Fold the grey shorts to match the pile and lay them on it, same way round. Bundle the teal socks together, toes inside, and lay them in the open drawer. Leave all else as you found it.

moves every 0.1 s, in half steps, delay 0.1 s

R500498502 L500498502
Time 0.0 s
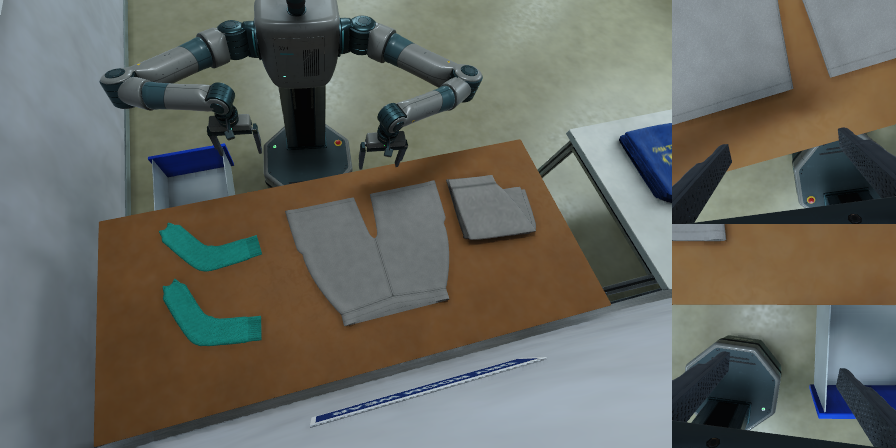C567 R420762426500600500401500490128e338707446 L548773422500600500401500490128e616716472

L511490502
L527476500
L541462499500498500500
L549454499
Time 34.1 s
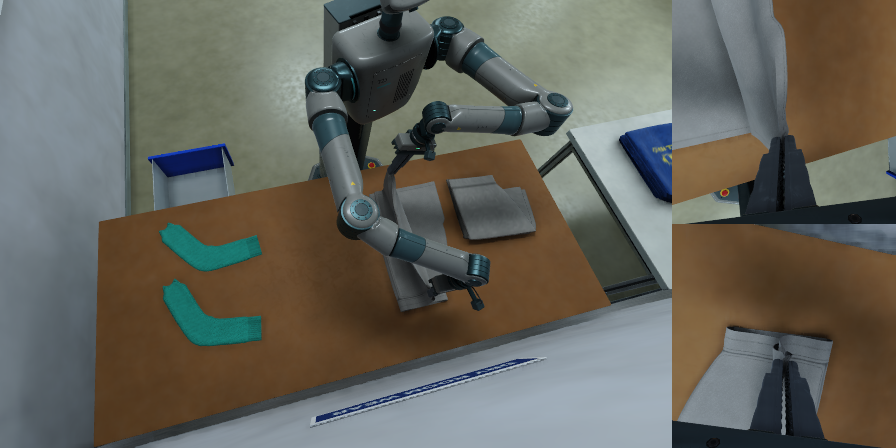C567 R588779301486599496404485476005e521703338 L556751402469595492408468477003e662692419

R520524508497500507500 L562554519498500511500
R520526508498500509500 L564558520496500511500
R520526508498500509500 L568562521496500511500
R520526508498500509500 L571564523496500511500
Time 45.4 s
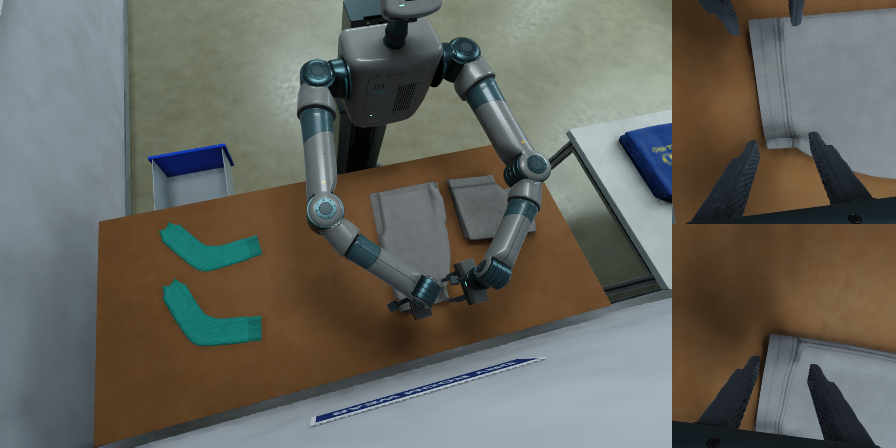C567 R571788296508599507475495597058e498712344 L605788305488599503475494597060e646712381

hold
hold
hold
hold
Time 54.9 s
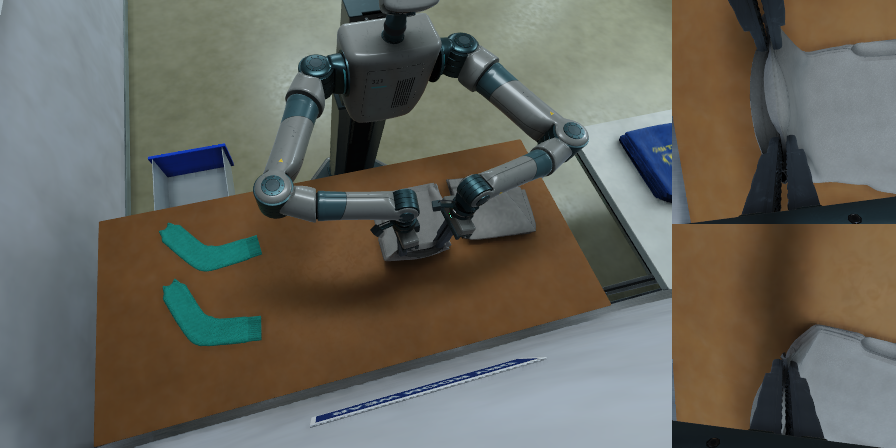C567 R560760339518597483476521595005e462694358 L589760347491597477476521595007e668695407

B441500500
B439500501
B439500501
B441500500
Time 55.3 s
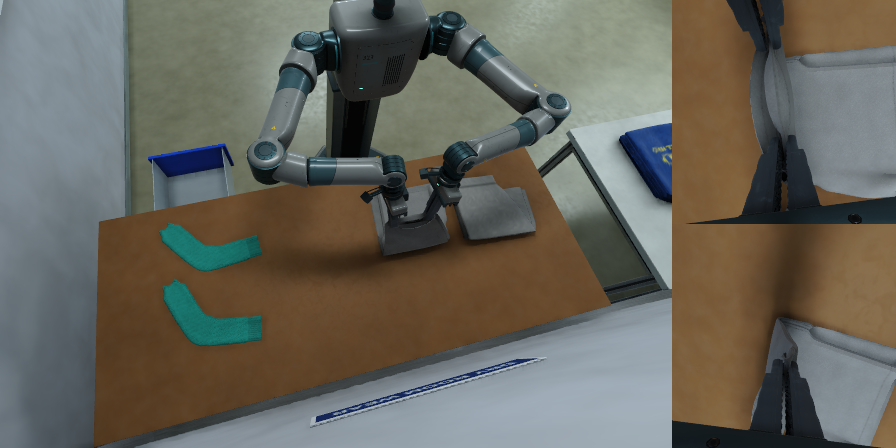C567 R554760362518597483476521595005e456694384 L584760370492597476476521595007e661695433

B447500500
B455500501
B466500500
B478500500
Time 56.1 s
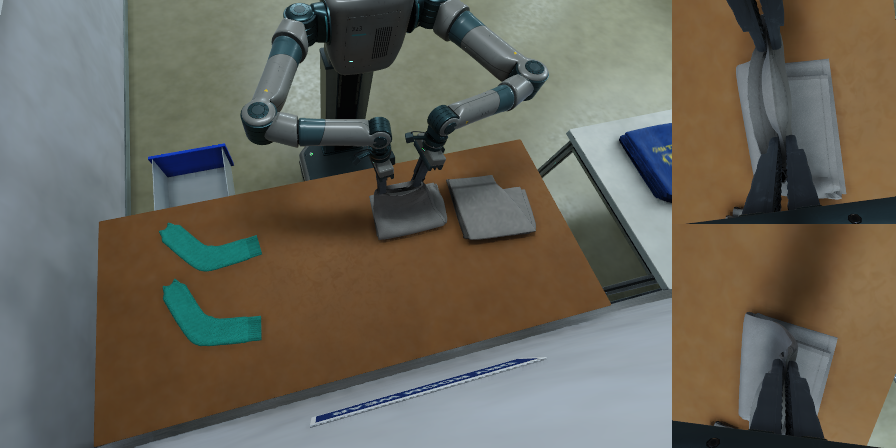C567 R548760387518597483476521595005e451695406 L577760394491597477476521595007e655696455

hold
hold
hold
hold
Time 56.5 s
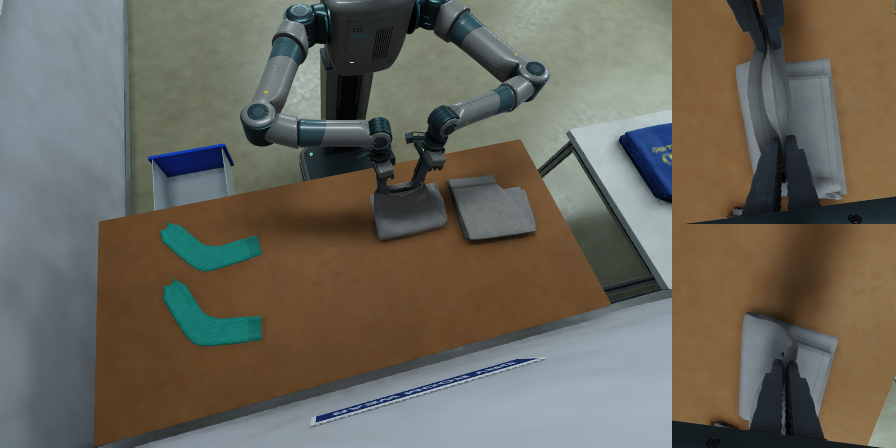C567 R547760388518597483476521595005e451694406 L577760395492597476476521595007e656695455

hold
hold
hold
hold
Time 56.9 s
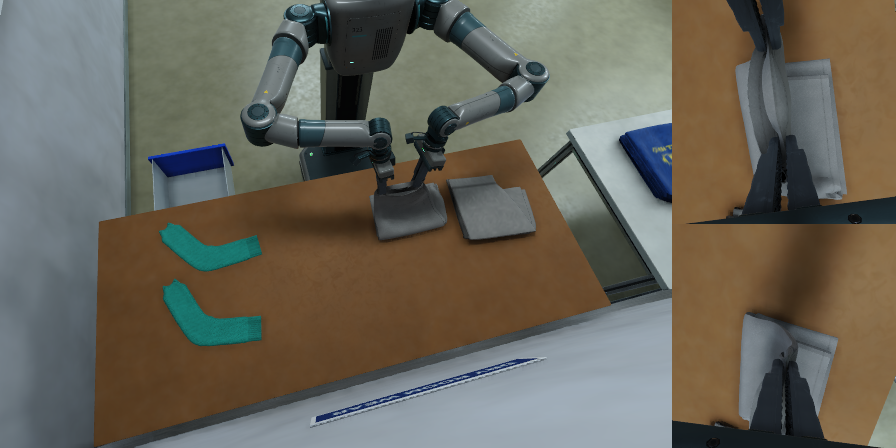C567 R548760387518597483476521595005e451694406 L577760395491597476476521595007e656695455

hold
R499500504 L499500504
R495510522491500498500 L497510521491500498500
R489522542485500495500 L491524541485500495500
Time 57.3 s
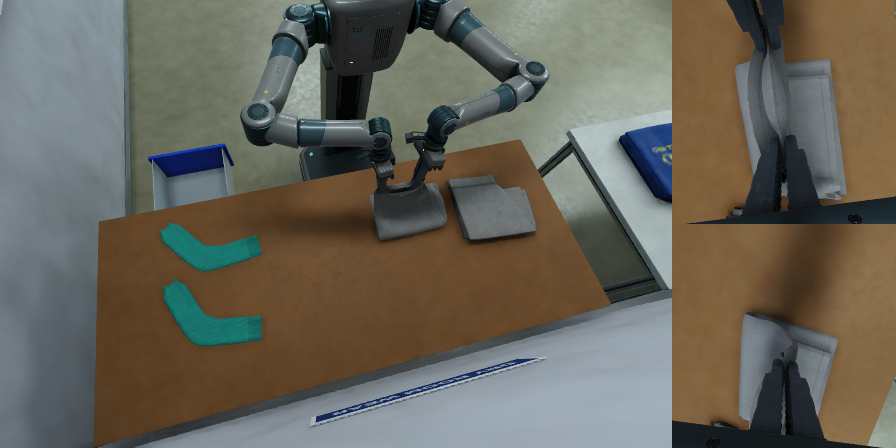C567 R547761389519596481476523594005e450695406 L577761396492596474476523594007e656696456

R485536559478500495500 L488536556480500494500
R484544565478500493500 L486544563478500495500
R484554563478500495500 L486554563478500495500
R485562561478500495500 L485562561476500495500
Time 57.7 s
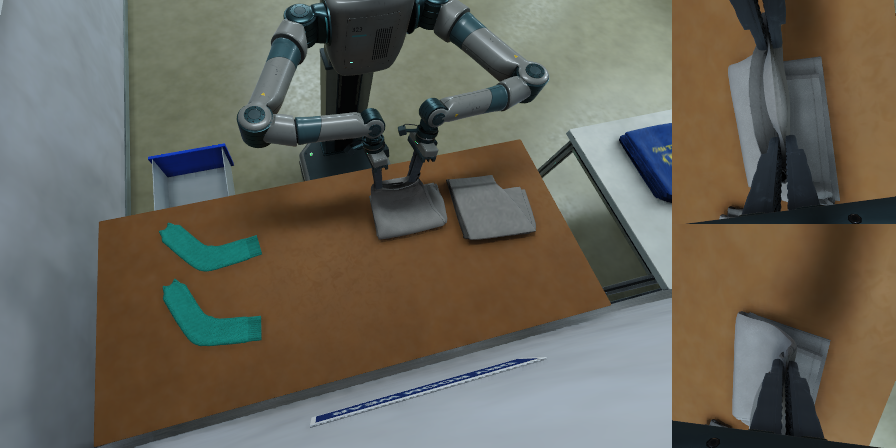C567 R544769399522592469477536591005e446700407 L575769406495592462477536591007e658701458

R486566555476500495500 L486570557478502495500
R487572552476500495500 L487572552478502495500
R488574548478500495500 L488574548478500495500
R492574545480500494500e506572507 L489574543480500494500
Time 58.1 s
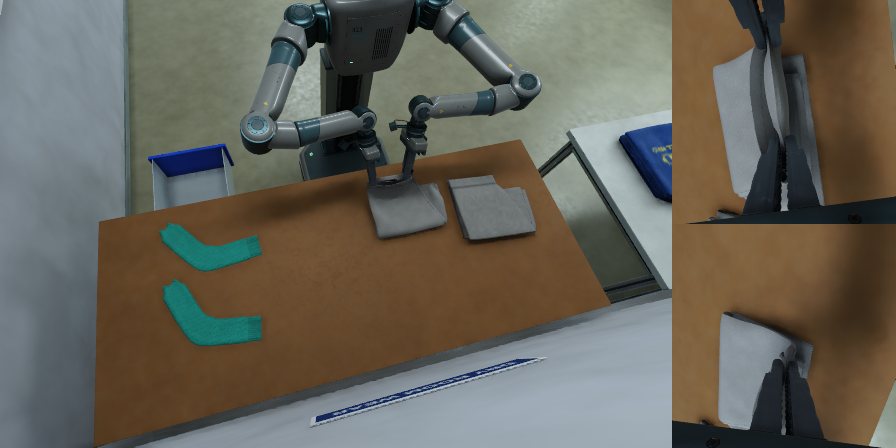C567 R542782407525587457479548585005e446711408 L573782414498587451479548585006e658712458

R492574537485500495500 L490574537483500496500
R493570530487500497500 L493570530487500497500e483566506
R493564524487500497500 L494564526487500497500e487558507
R496554519487500497500 L496554519489500496500
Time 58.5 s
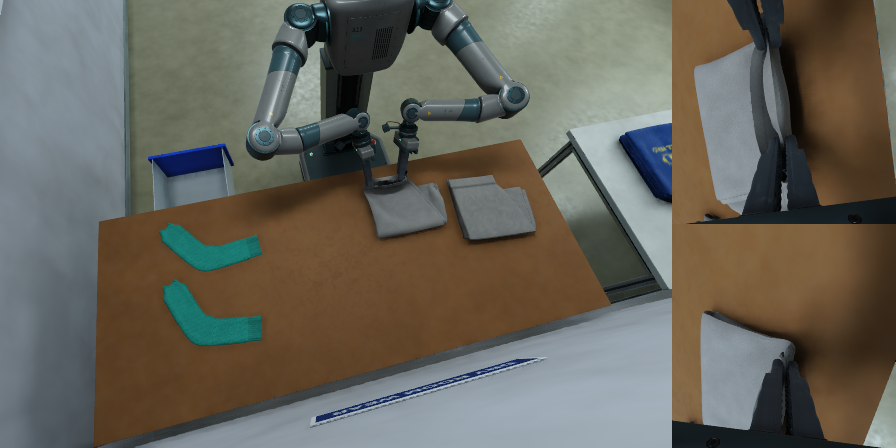C567 R541792411526583451480554582005e448723410 L572792419499583445480554582006e655723459

R497544513 L497544513
R498532509 L498532509496500499500
R499520504 L499520504
hold
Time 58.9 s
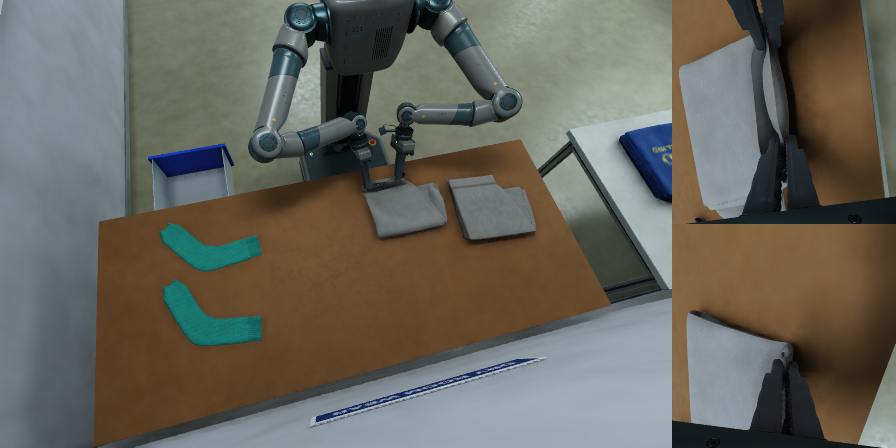C567 R541799413527581448480557580005e448729412 L571799420500581442480557580006e654729460

hold
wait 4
L502500500
hold
L502500500
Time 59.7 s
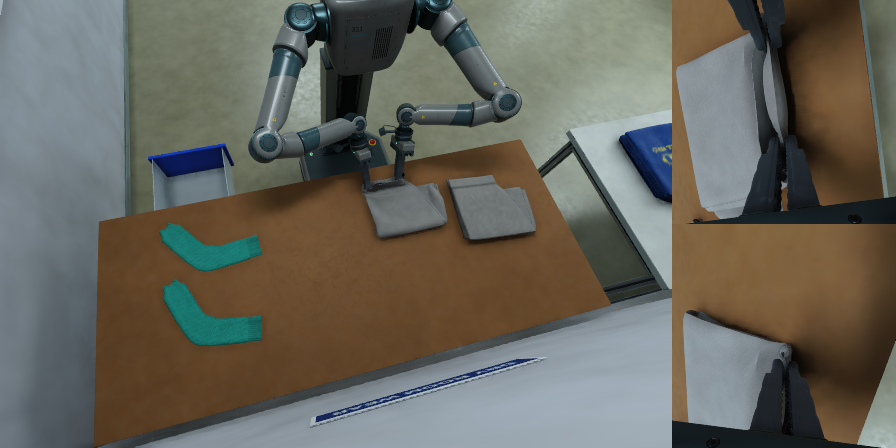C567 R541799413527581448480557580005e448729412 L571799420500581442480557580006e654729460

hold
hold
R499498504500500500510 L499498504500500500507
R498496509500500500519 L499496506500500500518
R497494513 L498494511
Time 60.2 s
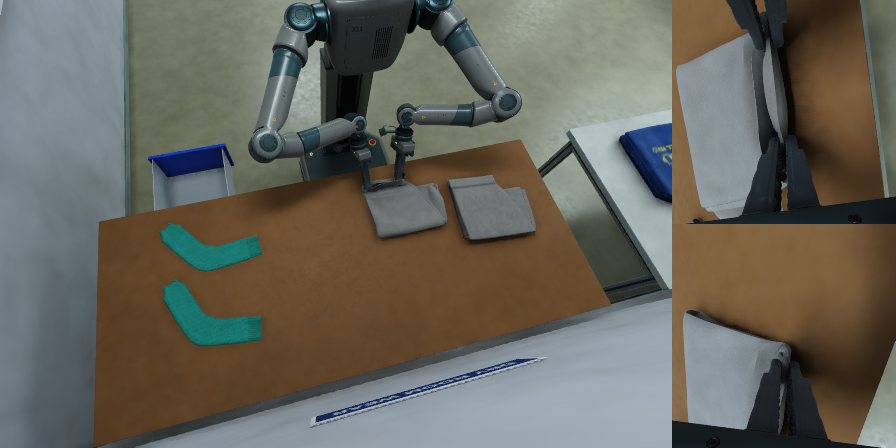C567 R541799413527581448480557580024e448729412 L571799421500581442480557580006e654729461

R496492517502500501504 L495492515502500501521
R497492521506500501500 L495494522506500501500
R494492526511500502500 L494494528509500502500
R493494532513500503500 L491494533513500503500
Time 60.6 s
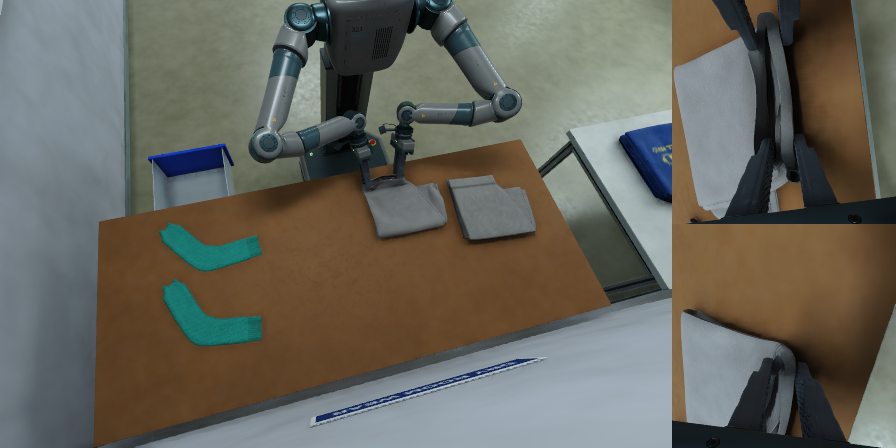C567 R540798416527583451480555581028e448729412 L571798423499583444480555581027e654729460

R492494537515500505500 L490494537515500503500
R491492539515500505500 L491492539517500504500
R491486541517500504503 L491486539517500504500
R491474539519500504503e498466490 L490472537520500506500
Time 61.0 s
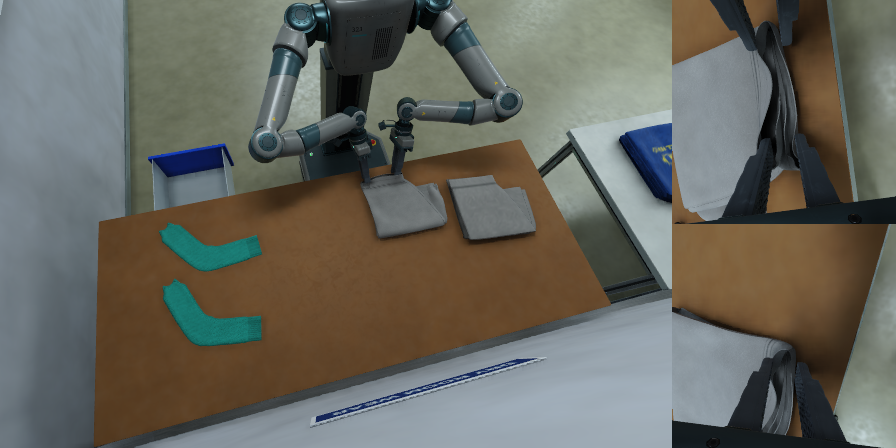C567 R539797423524588460478545587031e448728411 L569797430497588453479545587027e655728460

R493458532522500505503e499450486 L491458533522500505507
R494438520526500506500 L494438520526500506500
R499426506530500507503 L502426508530500505500e516418490
R505422485527500508500 L513422487528500504503
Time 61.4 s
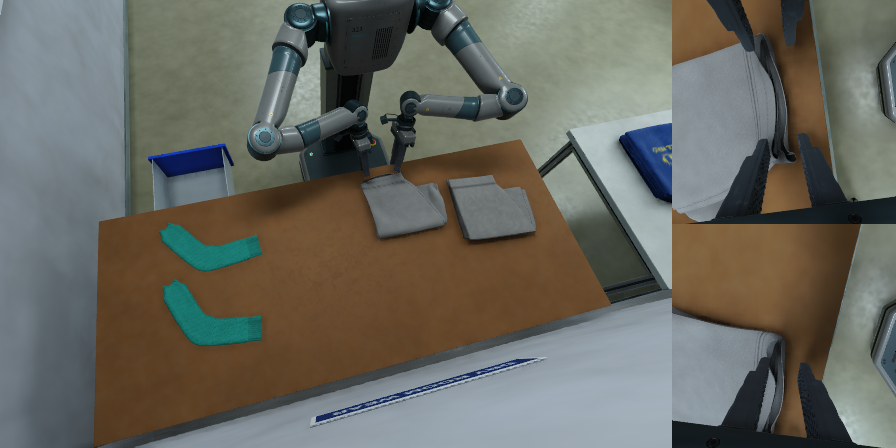C567 R538788426522593471477533592037e447718409 L568789433495593465477533592034e656719458

R511424467523500509504 L526426469523498503506
R514430454517502510500 L534432459519498502500
R517434447514502509503 L539434454518498500503
R518442445514502509500 L542440451516500498500
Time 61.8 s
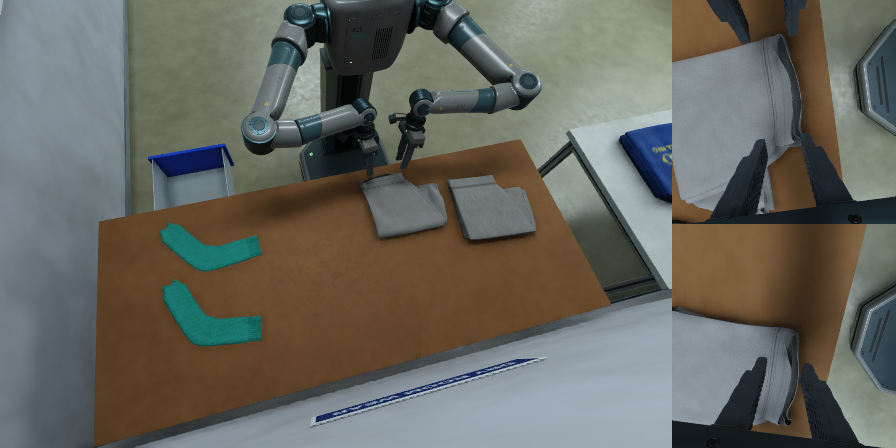C567 R540777419516597482476521595044e448706407 L573777427494597477476521595043e660707459

R518448443512500509500 L541446447516500498500
R519458440512500507500 L543458445514500497500
R522466435510500508503 L546468442514498497504
R523476431510502508500 L550478439512498497500
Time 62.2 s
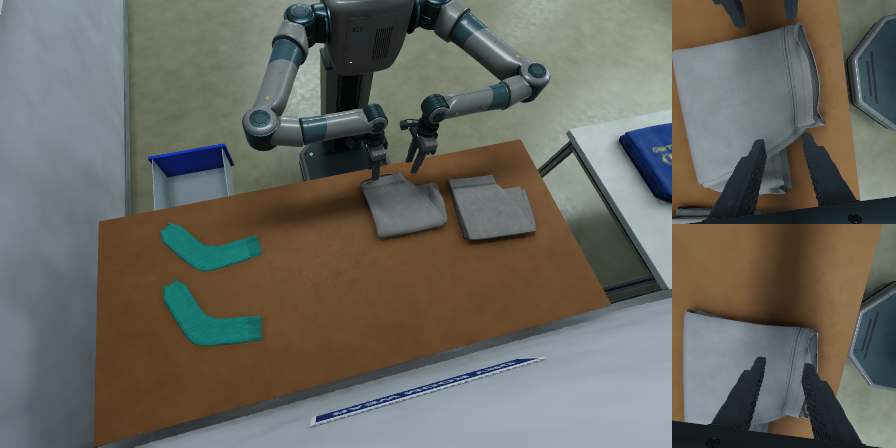C567 R543769409511599490476513596047e451700406 L581769417495599486477512596047e662700460

R523484429508502508500 L549484435510498498500
R525488429508500506500 L548488433510500498500
R525492429506500507504 L548490433510500498503
R524492427506500507500 L550492433509500496500
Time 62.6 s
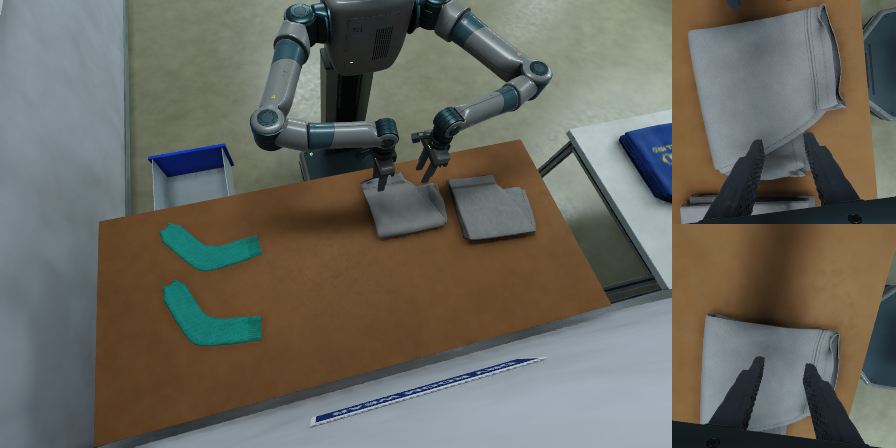C567 R548767395506600496476505597051e458698405 L590767405496600494476505597050e661699460

R522492427506500507500e554490494 L550494433509500496500e482492484
R524492427508500506500 L550494433509500496500e477492479
R524494427508500506503 L548492433510500498503e474494477
R524494427508500506500 L548492433510500498500e467496473
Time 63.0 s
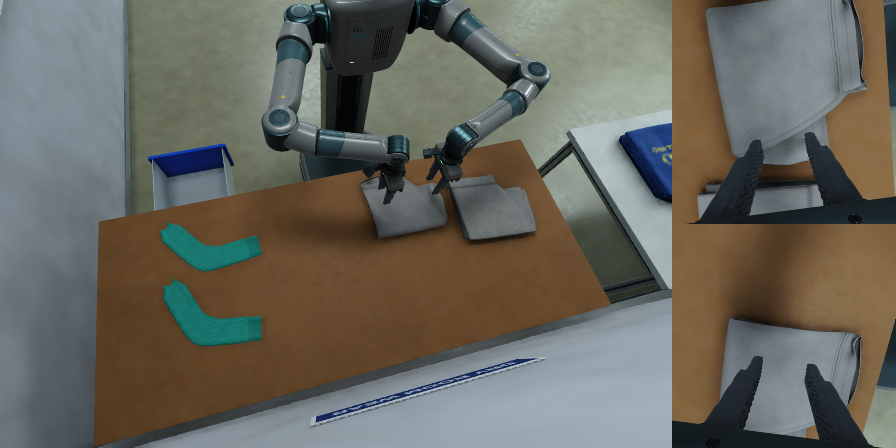C567 R551766383502600501476500597054e467697404 L598767394498600499476500597053e658697457

R523494431506500507500 L545492438508500498500
R516494453 L533494457505498497500
L518496479
R501496494 L505496495500500498500
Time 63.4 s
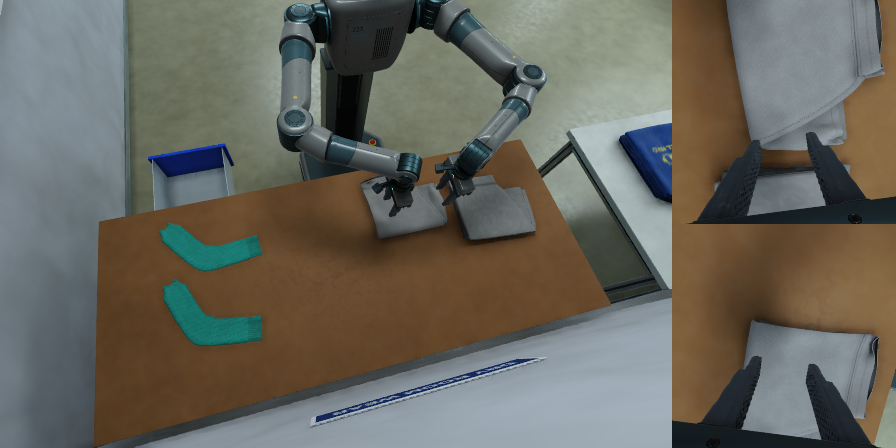C567 R555766374499600504476496597054e476696403 L604766386499600504476496597053e653697454

hold
hold
hold
hold
hold
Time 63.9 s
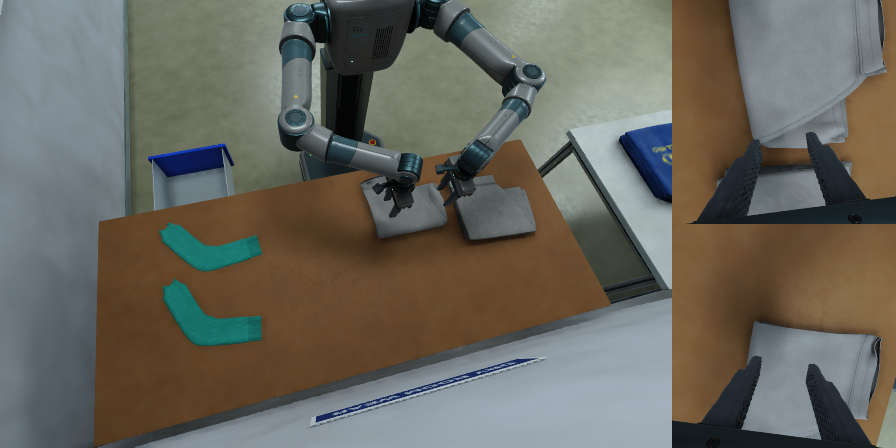C567 R555766374499600503476497597054e476696403 L604766386499600504476496597053e653697454

R500498502
R500498500 L499498502
hold
hold
R499500502
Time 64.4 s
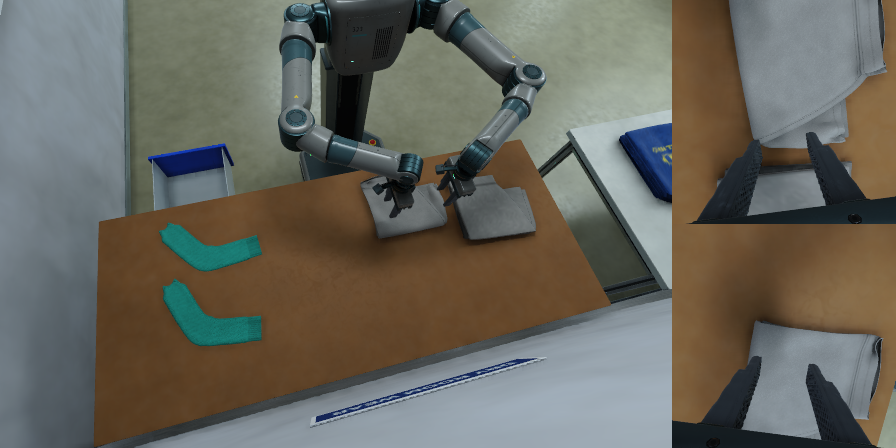C567 R555766374499600503476497597054e476696403 L604766386499600504476496597053e653697454

hold
hold
R501522485502500500500 L509522486502500500500
R503546467504500501500 L518548471
R506570454506500501500 L521572456504500501500
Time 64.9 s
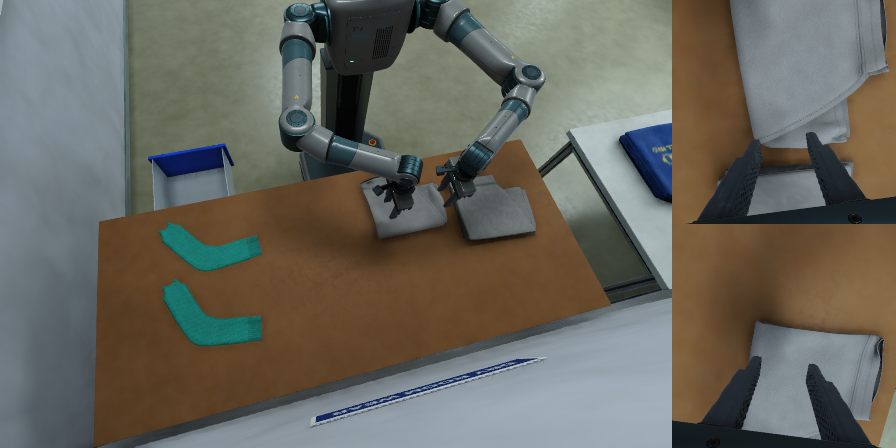C567 R555770370499600505476495597054e478698404 L606771383499600505476495597053e652699453

R507582449506500501497 L517582451504500501500
R509588457507500503500 L513588458507500503500
R506592466507500503500 L509590467509500502500
R505588478 L505586478e448550477
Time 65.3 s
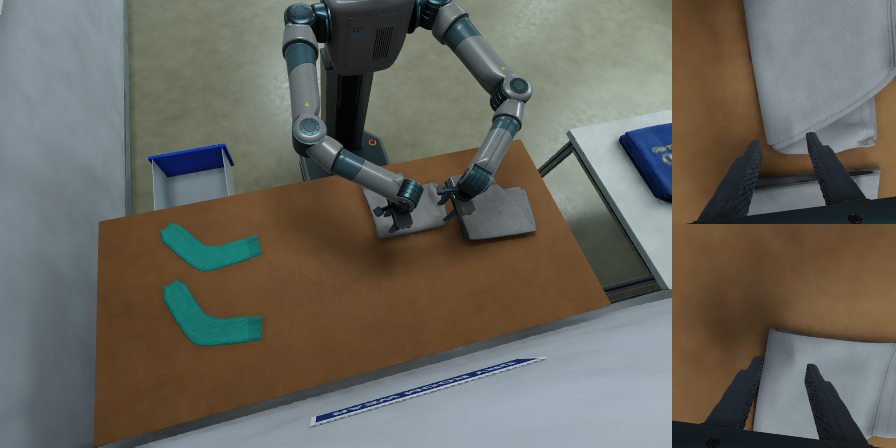C567 R557784363498600510476490597051e487707405 L608784376497600509476490597053e644707448

R501580487 L503580487e460544485
R499570496 L501568496e473538492
R498558500 L498558500e475538491
R499546502 L498546500e481526496
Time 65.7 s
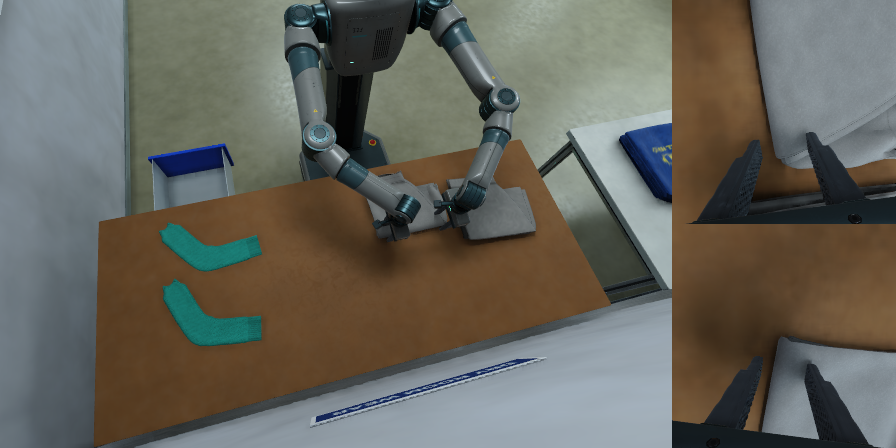C567 R557797362497599510476489596051e492714406 L608797374497599511476489597053e639714446

R500536502 L499536502e483524496
R499526502 L500526502
R499518502 L499518502
hold
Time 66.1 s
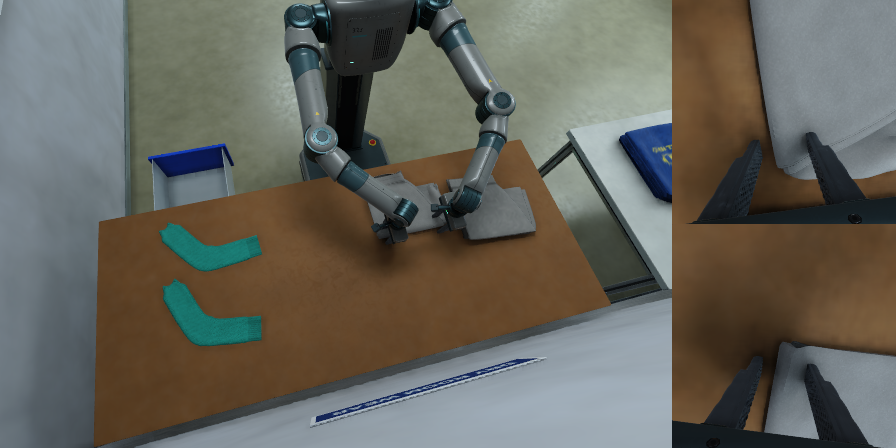C567 R557802362497599510476490596051e493717407 L608802374497599510476489597053e638717446

L499504502
R499502502
hold
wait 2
R499502504500500500497 L499502504500500500494
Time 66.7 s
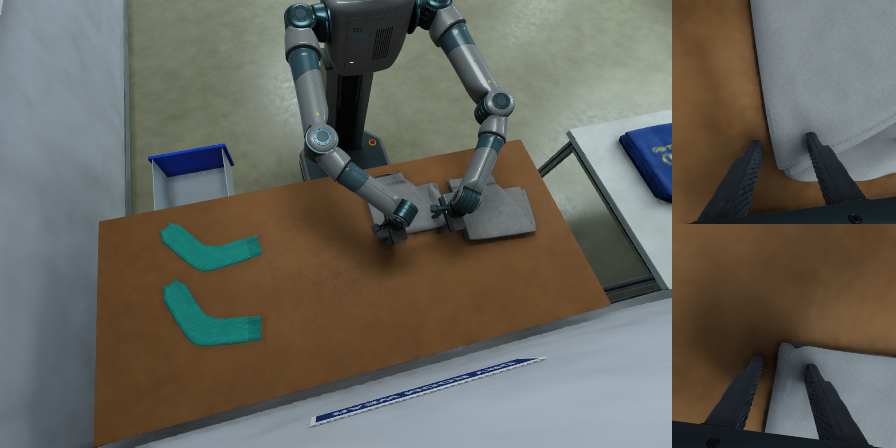C567 R557802362497599510476490596051e493718407 L608802374497599510476489597052e638717446

R499502504500500500493 L499502506500500500491
R497502507 L499502506
R497502507500500500496 L499502506500500498495
R497502507 L497502507
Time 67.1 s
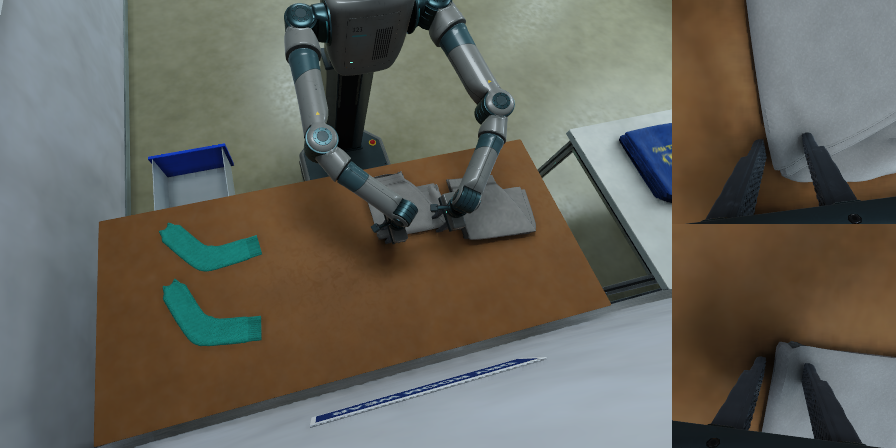C567 R557802362497599510476489596040e493718407 L608802375497599510476489597039e638717446

R497502507500502500496 L497502507500500498496
R497502507 L498502509
R497502507498500500496 L499502506498500500496
R497502507 L500502508
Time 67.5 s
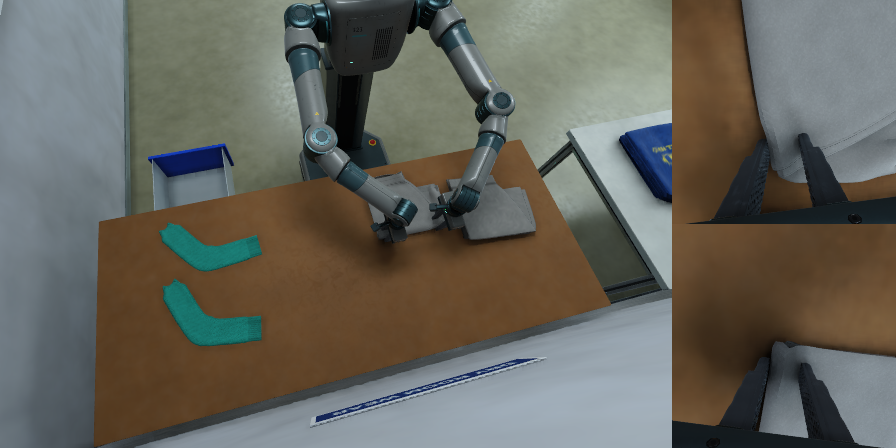C567 R557802363497599511476489597032e492718407 L608802375498599510476489597032e639717447

R497502507498500500495 L499502506500500500495
R497502507500500500500 L498504509
R497504507500500500496 L497504507500500500496
R496504507 L498504509
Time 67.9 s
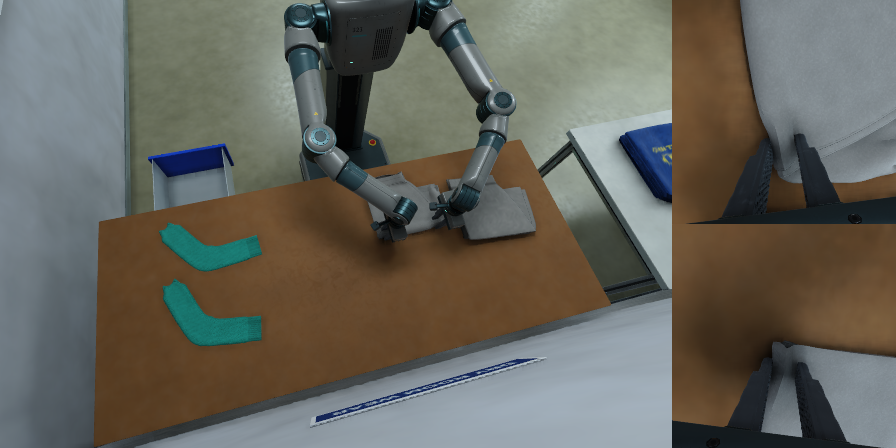C567 R557802363497599510476490596025e491717407 L608802376497599510476490597025e640717447

R496504509500500500495 L500504508500500500495
L500504508
R496504509500500500495 L498504509500500500495
L498504511
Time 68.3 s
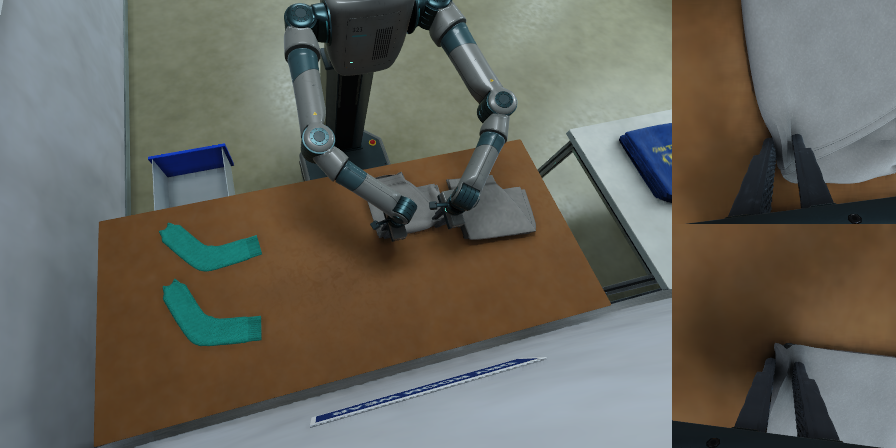C567 R557802364497599510476490596017e490717406 L608802377497599510476490597017e641717448

R496504507500500500494 L498504511500500500494
R496504507
R496506509500500500493 L500506508502500500493
R494506512500500500494 L499506513502500500493
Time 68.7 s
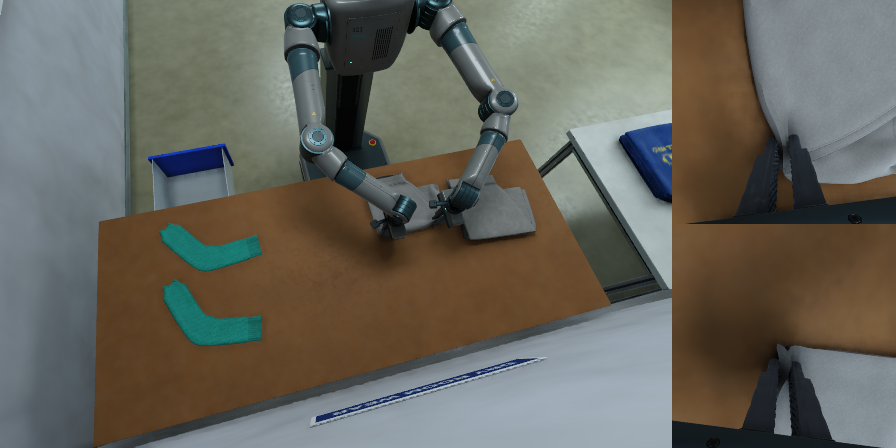C567 R556801365498600510476490597008e489717406 L607801377497600510476490597009e642717448

R495508513 L499510515
L499510515
hold
hold
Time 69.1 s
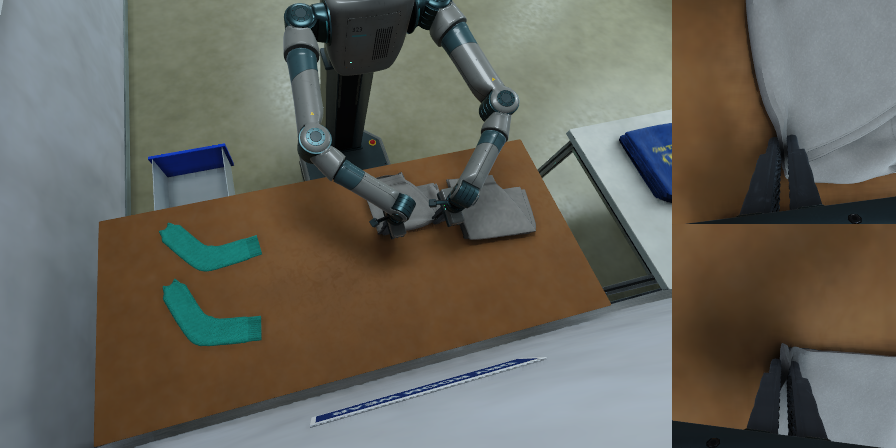C567 R556802366498600509476490597008e488717406 L607801378497599510476490597009e642717449

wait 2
R496496507 L500500510
R494482512 L499486513
R493466516 L498470519500500498500
R493450522498500500500 L497454523498500499500
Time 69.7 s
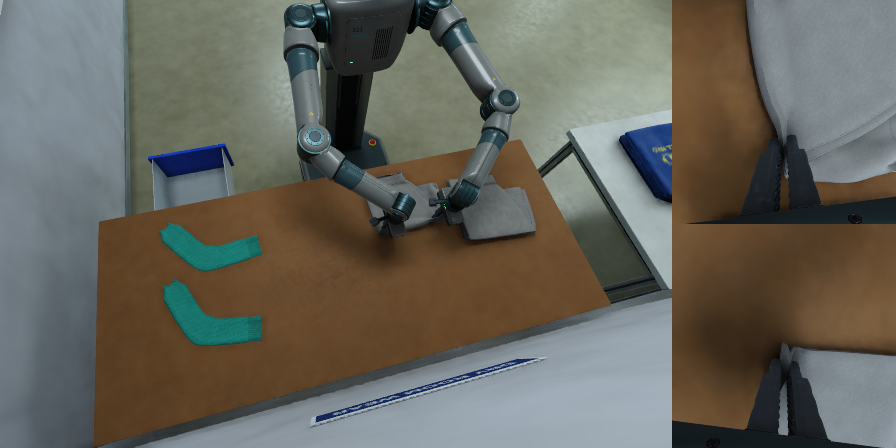C567 R556800367498599510476490597008e486716406 L607800379497599510476490597008e644716449

R491434531496500499500 L493434532495500497500e535464517
R489422542494500499500 L491420541493500497500e542456521
R485412551494500499500 L487412552e545448525
R483404561494500499500 L485406561496500499500
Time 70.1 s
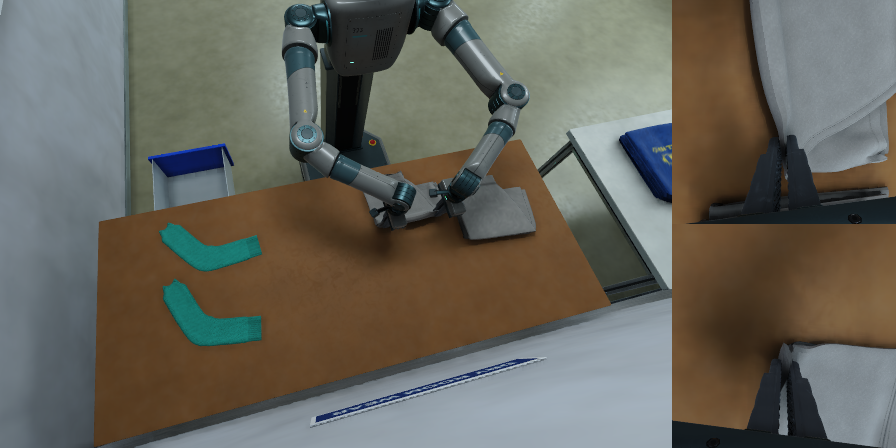C567 R555790372498600507476493597008e478709404 L606790384499600507476493597008e652708453

R481402570496500499500 L484402571496500499500
R479400577496500499500 L481400578496500499500
R478400583496500499500 L478400583496500499500
R477402587496500499500 L479400587496500499500
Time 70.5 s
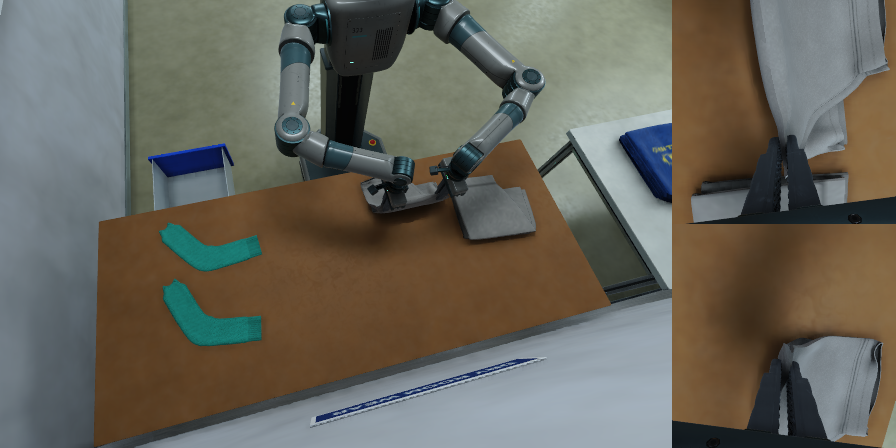C567 R552774383499600503476497597008e469700404 L603774396499600503476497597008e660700459

R476404592498500499500 L478402591496500499500e534450531
R474404592498500499500 L478404593e530446530
R474406594 L476408594e522446526
R475410596 L477410596
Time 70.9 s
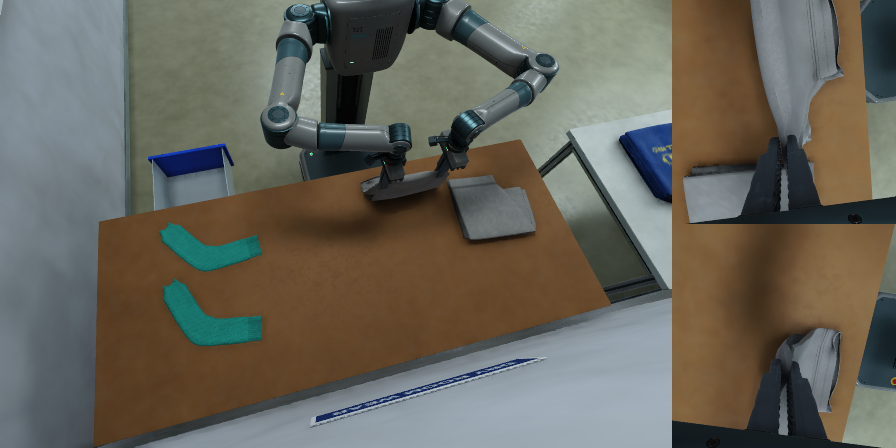C567 R548756400501600499476501597008e462691404 L599756412500600499476501597007e666691465

R475412596 L477412596502500500500
R475418596e490444509 L477416596
R476424594 L476424594
R476430590 L476430592
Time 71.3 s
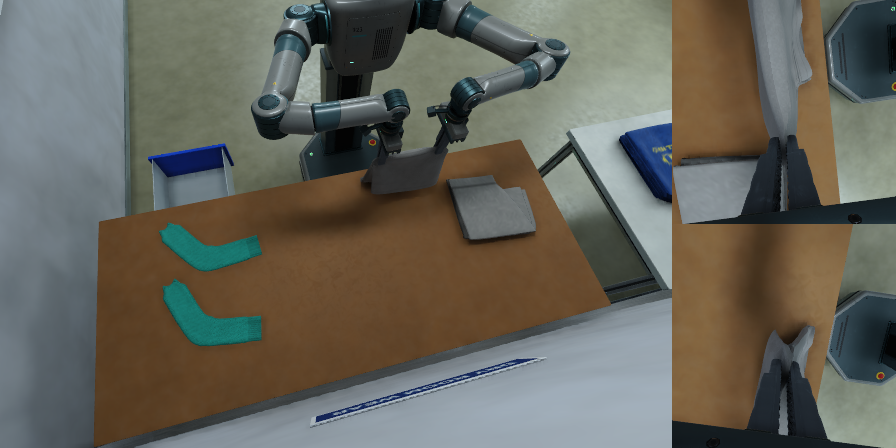C567 R544744414501600499476501597008e459681406 L595744426500600499476501597007e669683469

R477438585 L479440587
R480446581 L480448581
R483458570 L483458570
R487468558 L484468557e500472508
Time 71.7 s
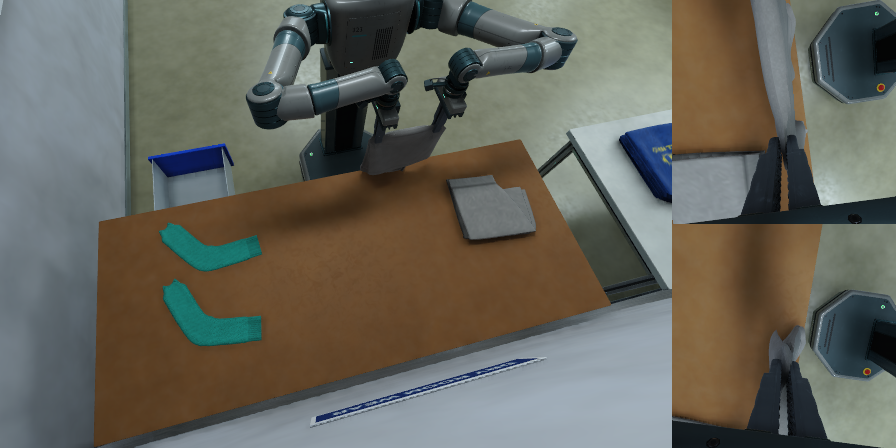C567 R540733429501600499476501597008e459674407 L592733441500600499476501597007e670676472

R489480543 L489478543
R493486530 L493486530
R494492518
hold
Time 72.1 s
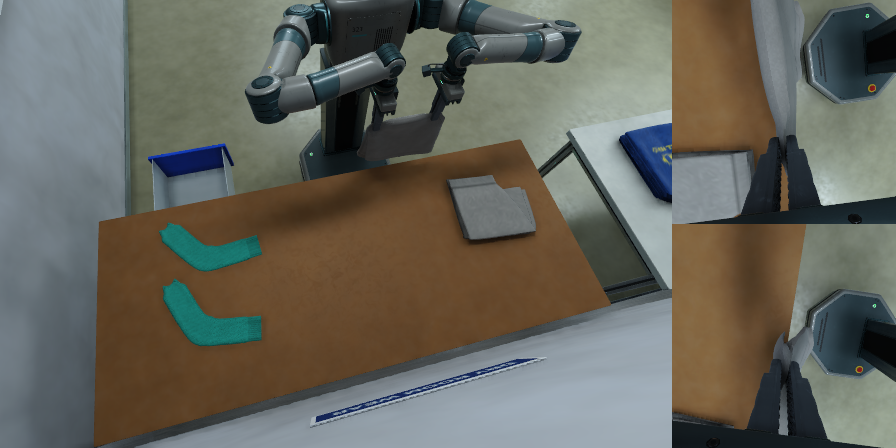C567 R539731434500600500476500597008e459672408 L590731447500600500476500597007e670673473

L497496505
hold
hold
hold
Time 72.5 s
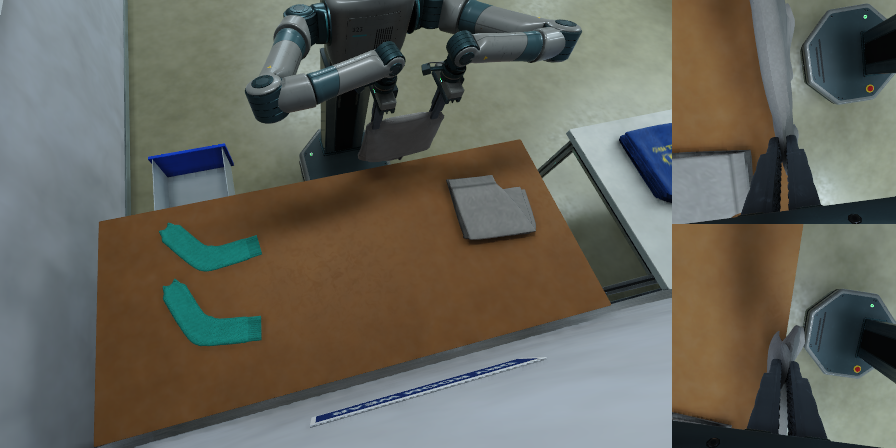C567 R539731435500600500476500597008e459672408 L590731447500600500476500597007e670673473

hold
hold
hold
hold
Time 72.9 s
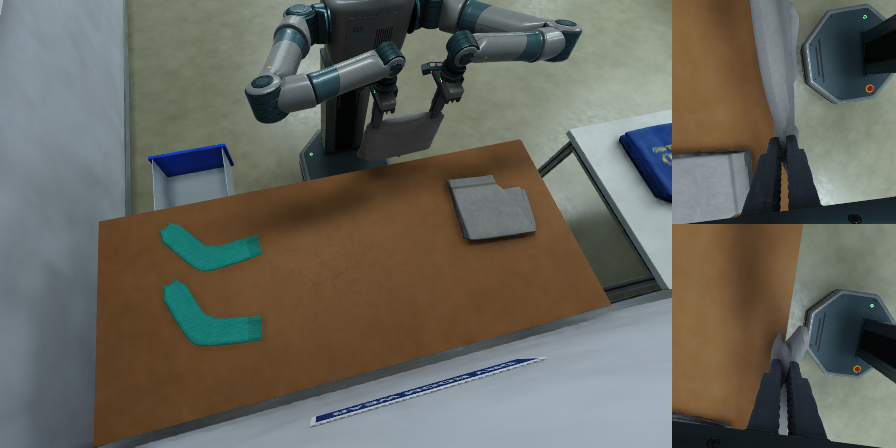C567 R539731435500600500476500597008e459672408 L590731447500600500476500597007e670673473

hold
hold
hold
hold
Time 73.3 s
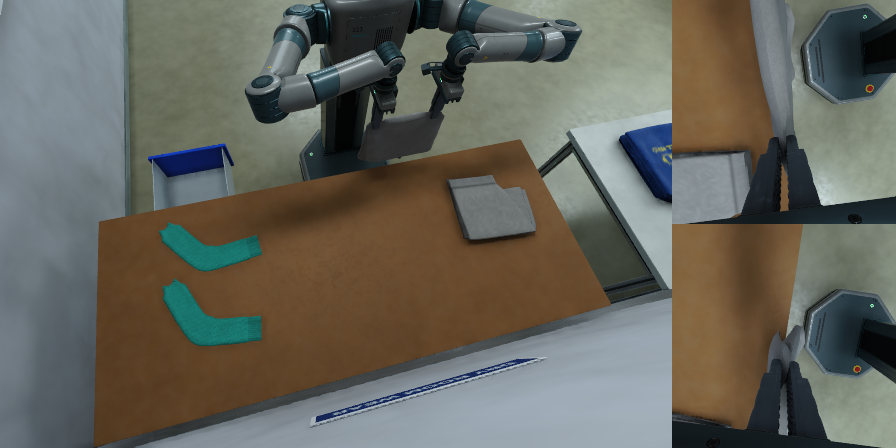C567 R539731435500600500476500597008e459672408 L590731447500600500476500597007e670673473

hold
hold
hold
hold
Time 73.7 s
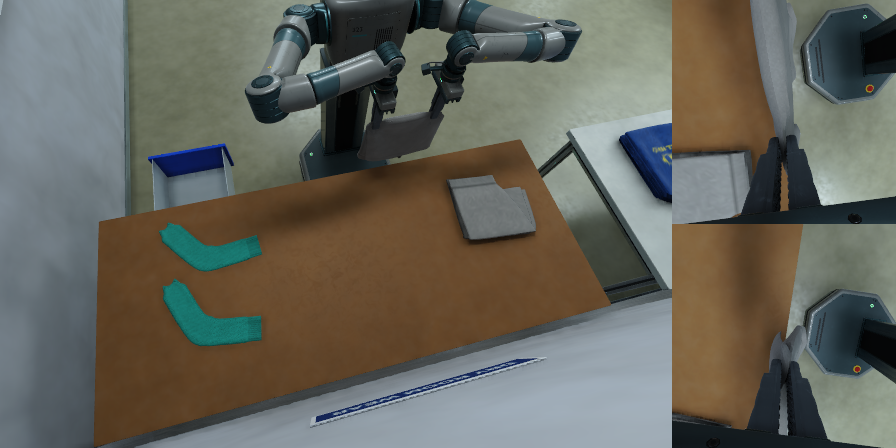C567 R539731435500600500476500597008e459672408 L590731447500600500476500597007e670673473

hold
hold
hold
hold
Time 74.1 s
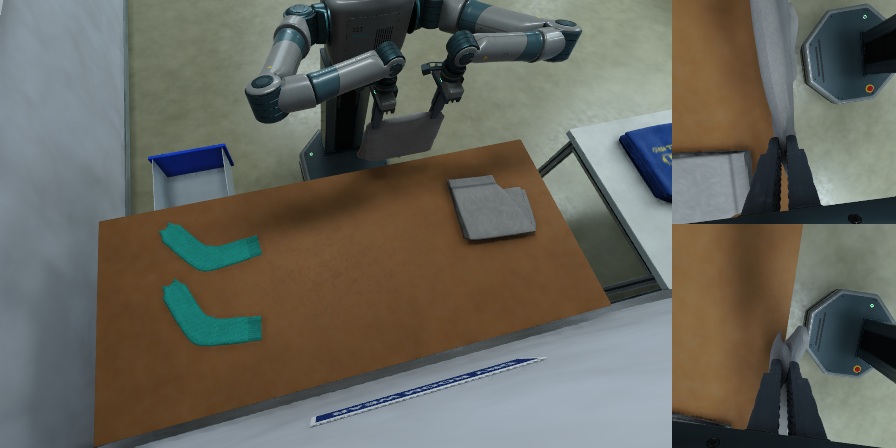C567 R539731435500600500476500597008e459672408 L590731447500600500476500597007e670673473

hold
hold
hold
hold
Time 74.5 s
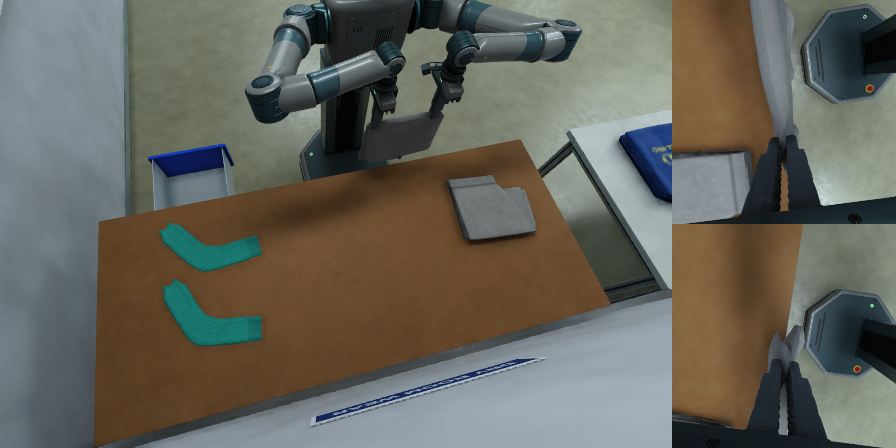C567 R539731435500600500476500597008e459672408 L590731447500600500476500597007e670673473

hold
hold
hold
hold
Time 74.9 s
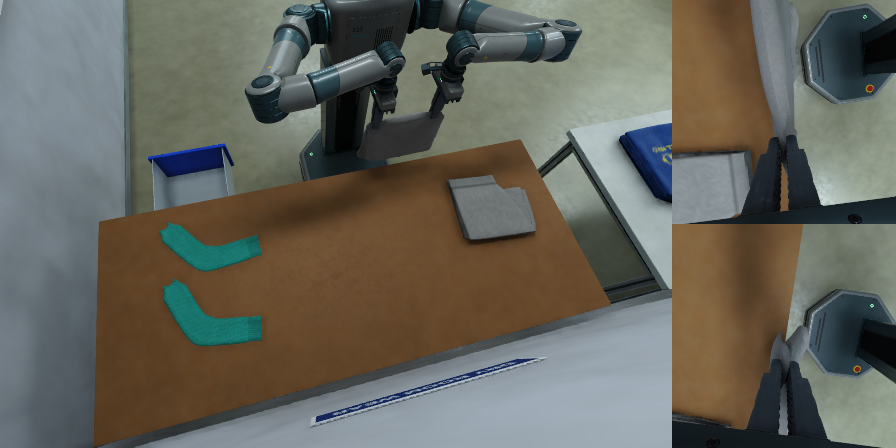C567 R539731435500600500476500597008e459672408 L590731447500600500476500597007e670673473

hold
hold
hold
hold
